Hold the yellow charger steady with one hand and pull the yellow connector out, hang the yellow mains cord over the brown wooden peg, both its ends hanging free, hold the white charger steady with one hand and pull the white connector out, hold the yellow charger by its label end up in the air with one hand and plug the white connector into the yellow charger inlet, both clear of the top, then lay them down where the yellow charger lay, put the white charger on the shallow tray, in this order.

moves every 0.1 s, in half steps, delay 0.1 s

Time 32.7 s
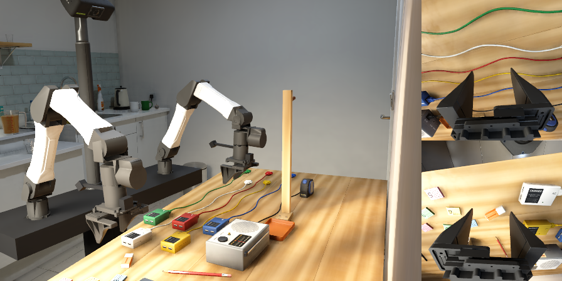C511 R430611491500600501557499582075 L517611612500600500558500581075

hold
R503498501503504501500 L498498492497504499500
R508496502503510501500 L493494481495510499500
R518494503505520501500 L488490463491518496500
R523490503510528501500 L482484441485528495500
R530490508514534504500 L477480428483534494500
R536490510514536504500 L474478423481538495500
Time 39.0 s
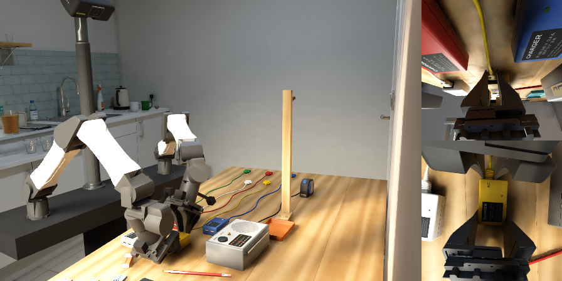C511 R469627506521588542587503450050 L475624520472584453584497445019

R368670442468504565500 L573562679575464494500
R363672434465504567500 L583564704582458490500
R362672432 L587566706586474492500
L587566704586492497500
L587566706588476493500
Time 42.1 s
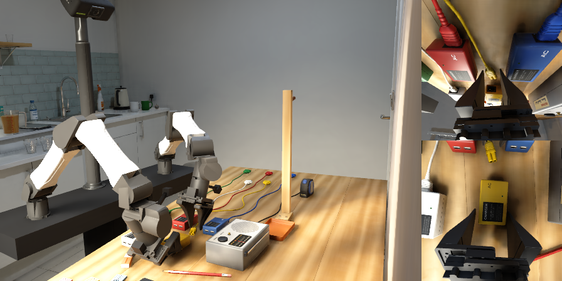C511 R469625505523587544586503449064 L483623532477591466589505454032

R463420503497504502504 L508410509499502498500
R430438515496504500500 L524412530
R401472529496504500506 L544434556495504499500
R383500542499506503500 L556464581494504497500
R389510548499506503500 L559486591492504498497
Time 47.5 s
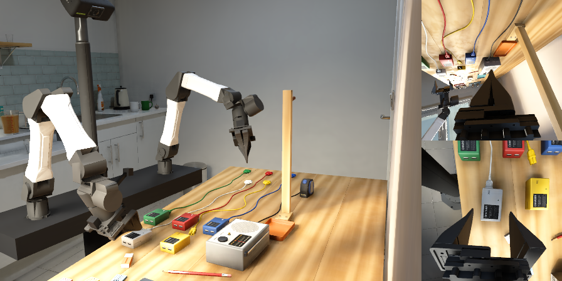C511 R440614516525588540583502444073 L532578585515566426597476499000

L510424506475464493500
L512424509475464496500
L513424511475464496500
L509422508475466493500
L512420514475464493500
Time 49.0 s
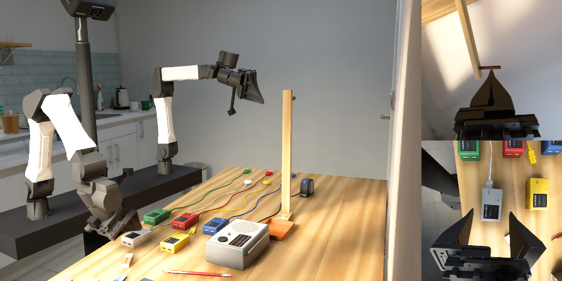C511 R440614516525588540583502444073 L550526597579520443560490579000

L556458505487480498500
L552464502490484499500
L547472498493488500500
L542478492494490501500
L538488485496494500500
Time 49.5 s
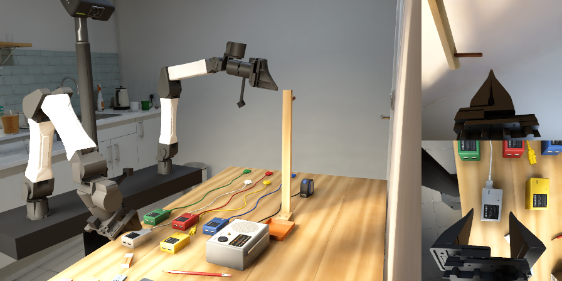C511 R440614516525588540583502444073 L562516597587514452549497587000

L532496484
L522504490
hold
L503502498
hold
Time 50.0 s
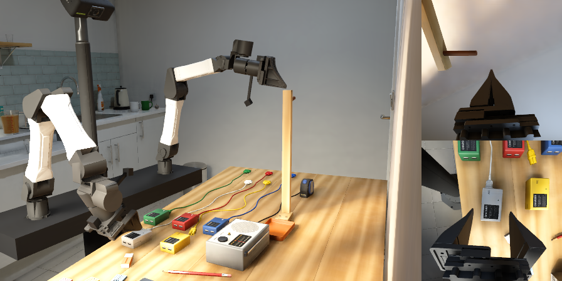C511 R440614516525588540583502444073 L566515594587513453548497588000

hold
L507504492
L510504485
L512504481
L511502480
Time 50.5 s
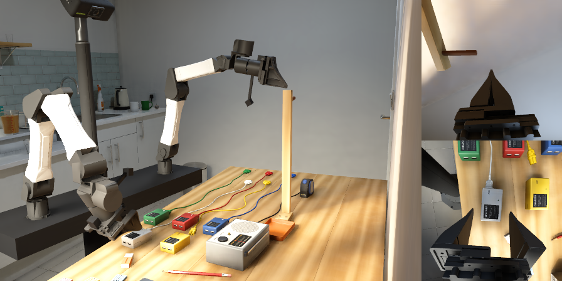C511 R440614516525588540583502444073 L568515592587513453547497588000

L511500480
L511500480
L511502482
L510502481
L511502480
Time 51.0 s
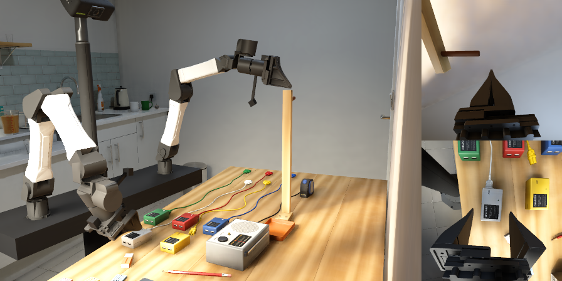C511 R440614516525588540583502444073 L570515589588513453547497588000

L511502480
L508504486
hold
hold
hold
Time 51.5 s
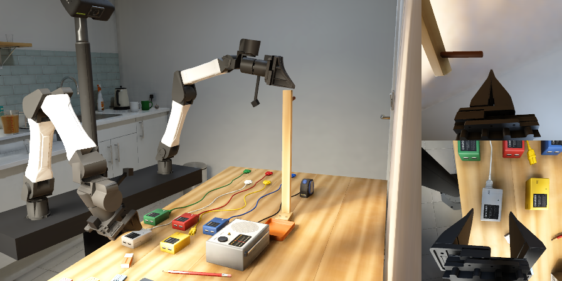C511 R440614516525588540583502444073 L572515586587513453547497588000

L494502490
L488500484
L489502476
L492506474500500500500
L492510470
L489510469
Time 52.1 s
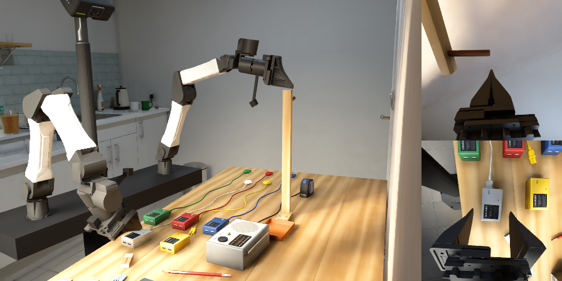C511 R440614516525588540583502444073 L569515581588513453547497588000

L485512462
L483514459
L485514458502500503500
L488510463
L493502476
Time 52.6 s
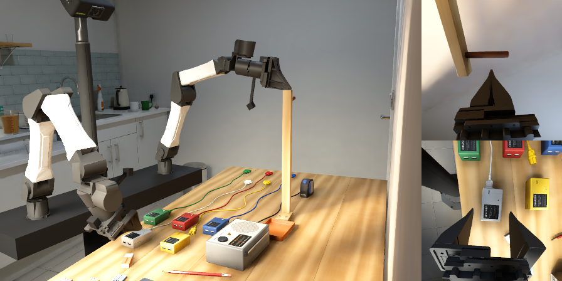C511 R440614516525588540583502444073 L566517573587514453548497588000

hold
hold
hold
L483498507
L464496518497500499500
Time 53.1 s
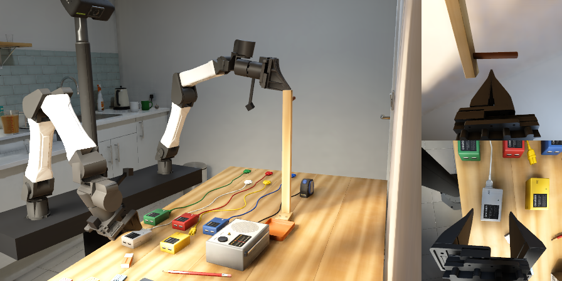C511 R440614516525588540583502444073 L565517571587514453548497588000

L438498533499500498500
L421500543501502497500
L421518543507512500500
L433540536514522501500
L448562518521530504500
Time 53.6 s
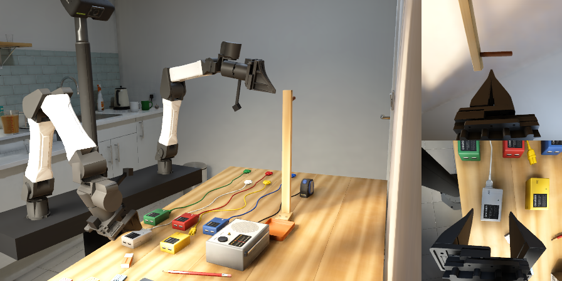C511 R440614516525588540583502444073 L549520580584516448554493584000

L462574510522534506500
L469576506522534506500
L469576506524534505500
L465570504524534505500
L467566503521534504500
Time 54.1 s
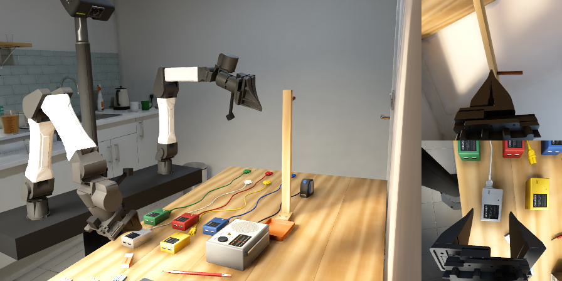C511 R440614516525588540583502444073 L542537581568531433573483566000

L470568504522536506500
L472576507523536508500
L473576509525534507500
L473578509525534507500
L473580509525536507500
